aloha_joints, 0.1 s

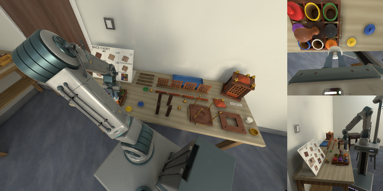R joints -17 32 -54 124 39 48 0, 406 -166 140, -5 9 -99, -89 -45 0, 16. Torso joints 559. Base. Head -55 52. Camera -33 89 743, 36 -50 -79, -82 -58 0
[-0.292, 0.559, -0.939, 2.168, 0.679, 0.846, -0.001, 0.15, 0.559, 0.000, 0.000, 0.000, -0.953, 0.907]

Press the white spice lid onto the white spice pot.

[-0.306, 0.633, -0.899, 2.052, 0.729, 0.899, 0.111, 0.00, 0.559, 0.000, 0.000, 0.000, -0.953, 0.907]
